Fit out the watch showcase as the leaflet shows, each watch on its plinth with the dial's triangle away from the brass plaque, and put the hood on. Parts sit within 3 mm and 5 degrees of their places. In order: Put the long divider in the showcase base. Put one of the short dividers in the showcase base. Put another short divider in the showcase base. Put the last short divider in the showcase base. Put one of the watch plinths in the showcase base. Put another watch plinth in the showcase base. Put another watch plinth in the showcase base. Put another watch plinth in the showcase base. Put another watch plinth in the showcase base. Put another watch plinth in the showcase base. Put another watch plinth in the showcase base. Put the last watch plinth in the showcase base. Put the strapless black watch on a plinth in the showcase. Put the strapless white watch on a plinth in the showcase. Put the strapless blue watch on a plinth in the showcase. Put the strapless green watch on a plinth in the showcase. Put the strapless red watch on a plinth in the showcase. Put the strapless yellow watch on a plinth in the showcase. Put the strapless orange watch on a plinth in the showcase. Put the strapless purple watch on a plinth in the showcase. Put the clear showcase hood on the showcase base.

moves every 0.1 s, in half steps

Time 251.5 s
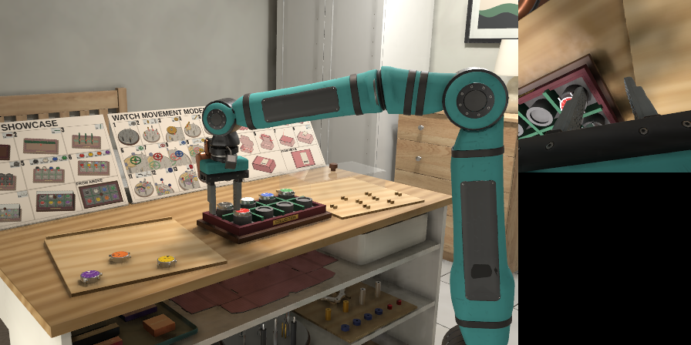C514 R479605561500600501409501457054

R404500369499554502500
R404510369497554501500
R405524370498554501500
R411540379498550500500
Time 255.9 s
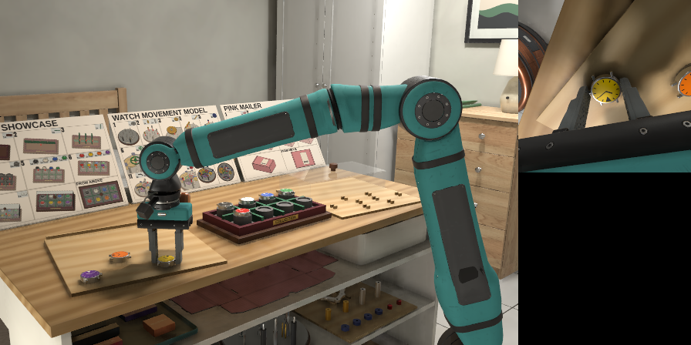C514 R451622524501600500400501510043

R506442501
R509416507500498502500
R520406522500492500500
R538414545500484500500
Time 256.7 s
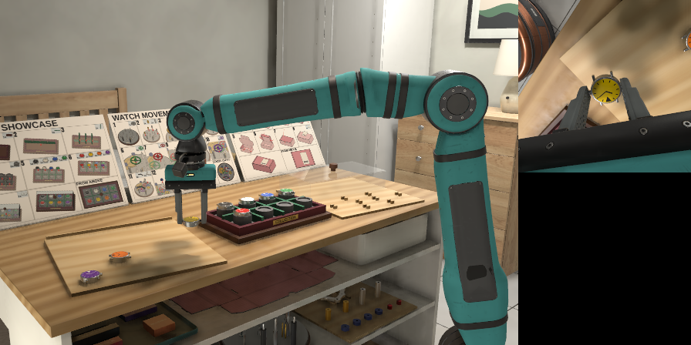C514 R466604541500600499401500489043

R607496627502458500500
R608498628502456500500
R609498628502456500500
R611498629502456501500
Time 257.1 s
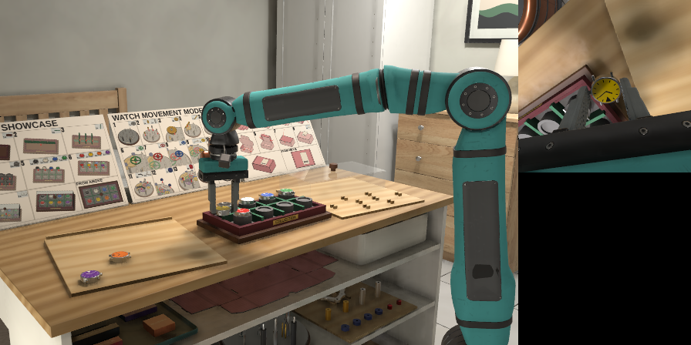C514 R483604562500600499406499465043

R609498627502456501500
R609498626503458499500
R598500616503462499500
R586502600503466499500
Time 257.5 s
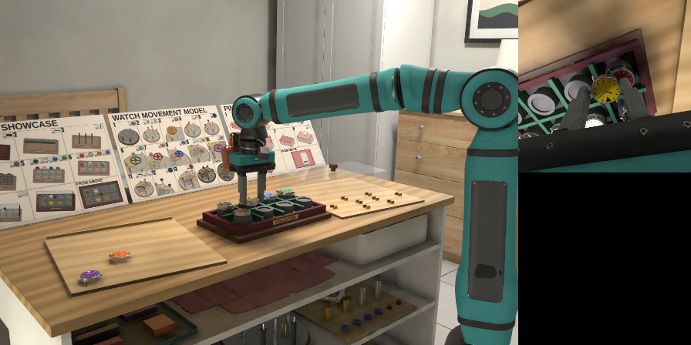C514 R500604581499600500417499445043

R565512574501474498500
R543522547501484498500
R522526524501492498500
R510520510
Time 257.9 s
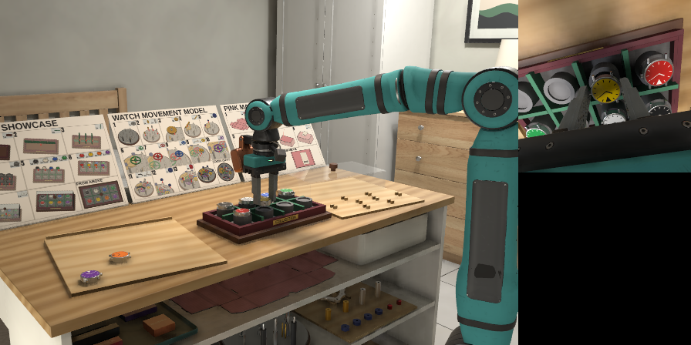C514 R507608589500600500422500437043

R503510503
hold
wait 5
R503498497
hold
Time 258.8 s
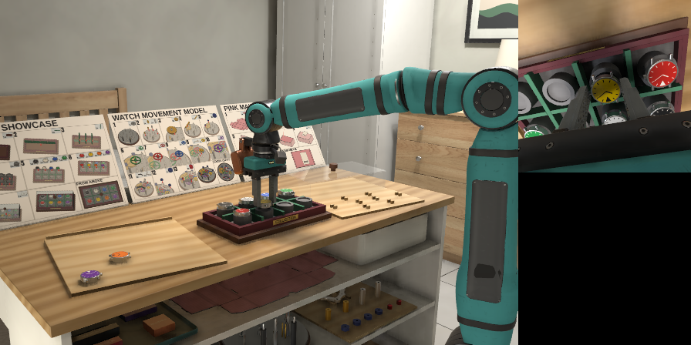C514 R507609590500600500422500437043

hold
R501498498
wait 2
R501500498
R501502498
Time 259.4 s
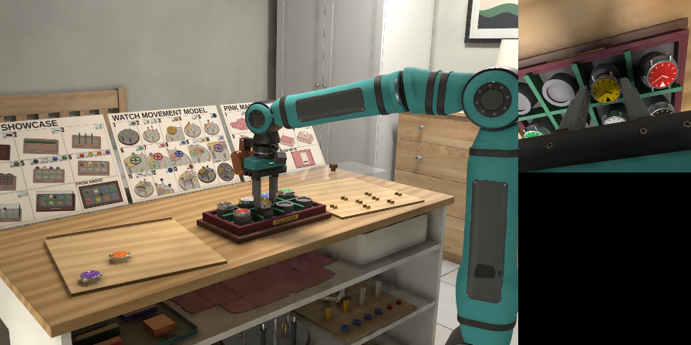C514 R507609589500600500422500437043

R501508498
R501510498
R501510498
R501508498
